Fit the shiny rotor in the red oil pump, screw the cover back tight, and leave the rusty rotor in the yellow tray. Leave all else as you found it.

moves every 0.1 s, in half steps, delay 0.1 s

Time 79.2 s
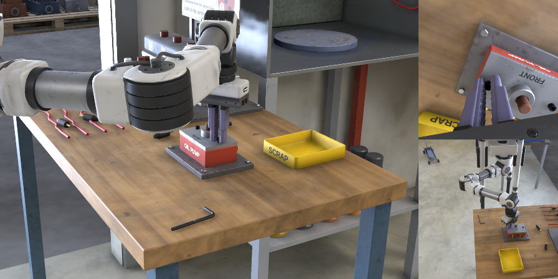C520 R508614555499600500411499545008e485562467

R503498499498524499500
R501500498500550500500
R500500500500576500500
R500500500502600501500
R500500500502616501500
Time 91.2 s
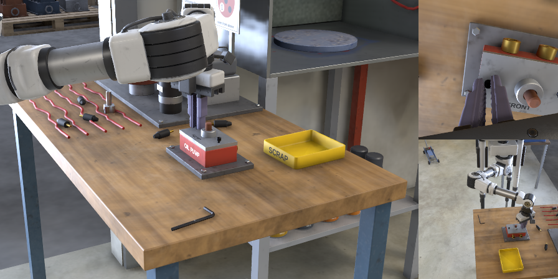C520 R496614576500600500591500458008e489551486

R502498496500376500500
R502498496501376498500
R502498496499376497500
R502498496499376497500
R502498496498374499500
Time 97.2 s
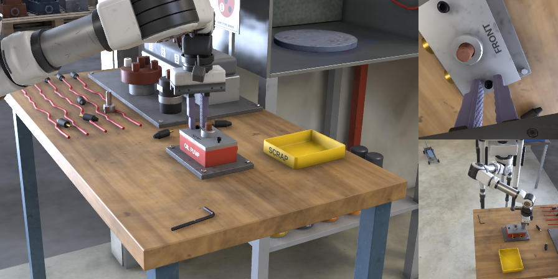C520 R497614576500600500404500473014e485534488

R500500500500494500500
R500500500500486500500
R500500500500476500500
R500500500500452500500
R500500500500426500500
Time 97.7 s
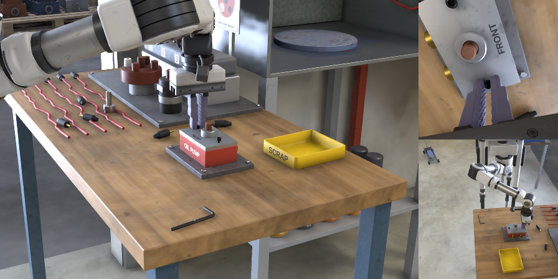C520 R497614576500600500410500455008e486536488

R500500500500400500500
R500500500500384500500
R501500498500376500500
R501500498500374500500
R501498498500374500500
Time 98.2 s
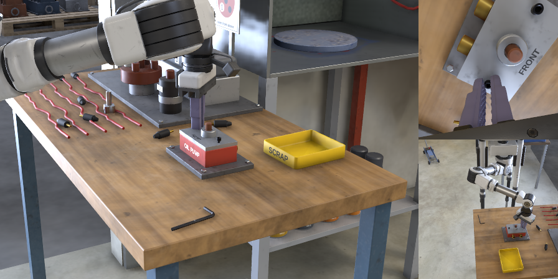C520 R497614576500600500489500401008e488543486

R501498498501376498500
R501498498499376497500
R501498498499374497500
R501498498498374499500
R501498498498374499500
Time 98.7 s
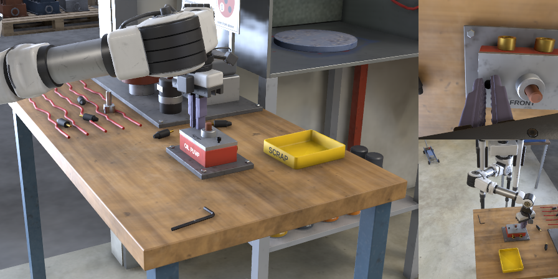C520 R497614576500600500584500446008e489548486

R501498498498374499500
R502498496498374499500e504524500
R502498496498376499500
R502498496498376499500
R502498496498374499500
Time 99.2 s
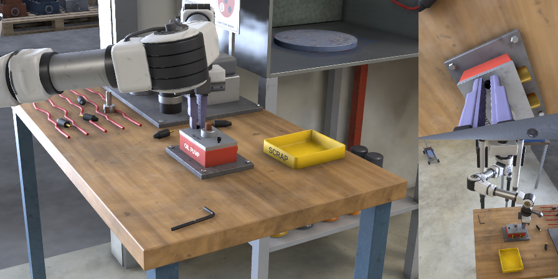C520 R496614576500600500580500560008e490554485

R502498496498374499500
R503498497498376499500
R503498497498376499500
R503498497501374498500
R503498497501374498500
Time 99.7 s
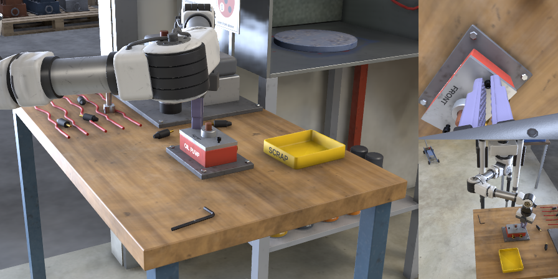C520 R496614576499600500493500600008e490558485

R503498497499374497500
R503498497499376497500
R503498497499376497500
R503498497499382497500
R503498499498424499500
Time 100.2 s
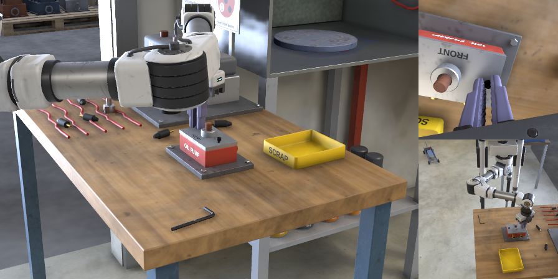C520 R496614576499600501405499532008e491561485

R503498499498470499500
hold
hold
R500500500500500500500
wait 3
R501500498500504500510
R503498499501506498507
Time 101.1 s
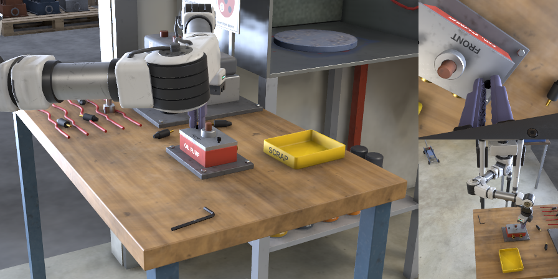C520 R496614576499600500404499527008e491561485

R503498499499514497500
R503498499498524499500
R501500498500548500500
R500500500500574500500
R500500500500600500500
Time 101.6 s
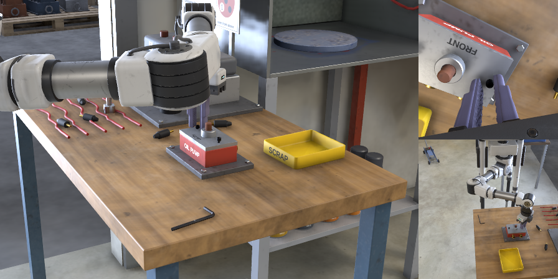C520 R497614576500600500414500551015e491559485

R499500502502616501500
R500500500502624501500
R500500500502626501500
R500500500500626500500
R500500500500626500500
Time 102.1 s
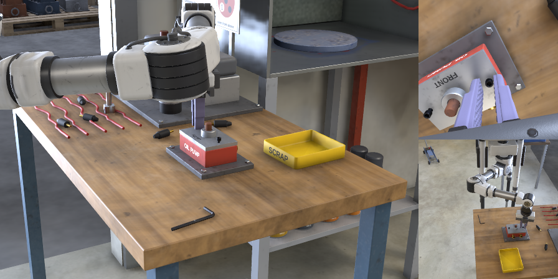C520 R497614576500600500500500600015e490555485

R500500500502626501500e498490499
R500500500502626501500
R500500500502626501500
R500500500500626500500
R500500500500624500500
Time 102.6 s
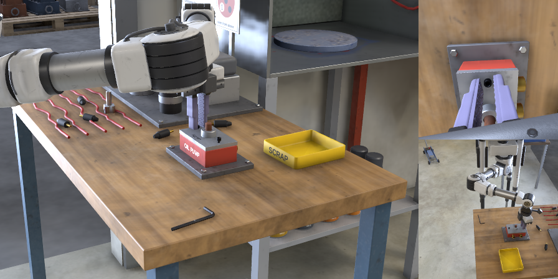C520 R497614576500600500590500544015e490552485

R500500500502624501500
R500500500502626501500
R498500499502626501500
R499500502500626500500e497482503
R500500500499626502500
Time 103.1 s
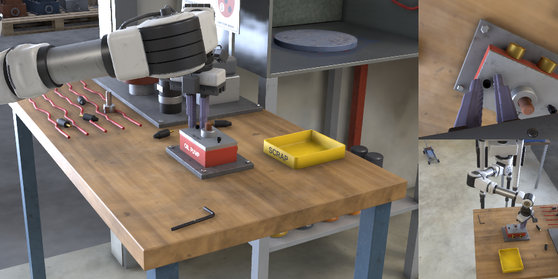C520 R497614576500600500573500431015e488546486

R500502500501626503500
R500500500502624501500
R500500500500624500500
R500500500500626500500
R500500500500626500500e497488503
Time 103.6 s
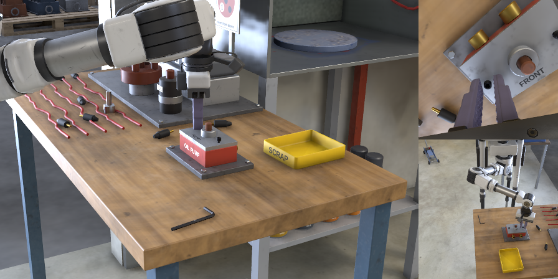C520 R497614576500600500482500402015e487539487

R500500500500626500500e503506499
R500500500501626503500
R500500500500618500500
R500500500500576500500
R499500502500530500500
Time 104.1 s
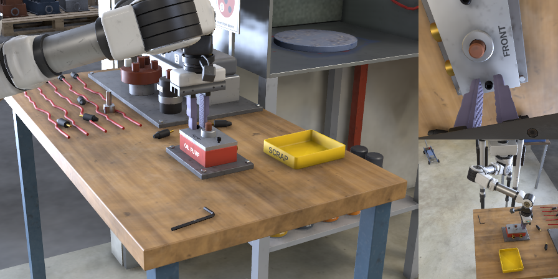C520 R497614576500600500404500471015e486537488

hold
hold
R498500499500498500485
R498500499500494500500
R500500500500486500500
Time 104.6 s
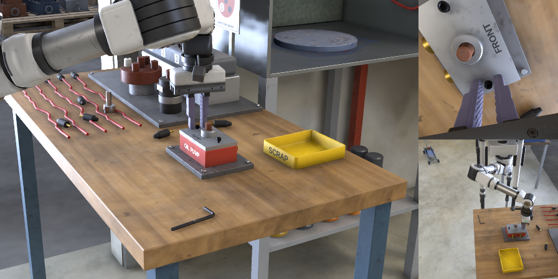C520 R497614576500600500404500472009e486537487

R500500500500476500500
R500500500500452500500
R500500500500424500500
R500500500500400500500e508530492
R500500500500384500500
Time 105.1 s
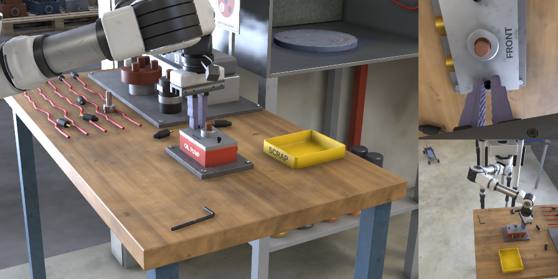C520 R497614576500600500438500421009e487541487

R500500500500376500500
R500500500500374500500
R501498498498374499500
R501498498499374497500
R499498497500376500500
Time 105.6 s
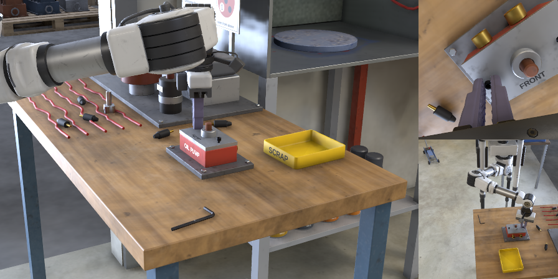C520 R497614576500600500543500410009e489547486

R499498497500376500500
R501498498498374499500
R501498498498374499500
R501498498498374499500
R502498496500374500500
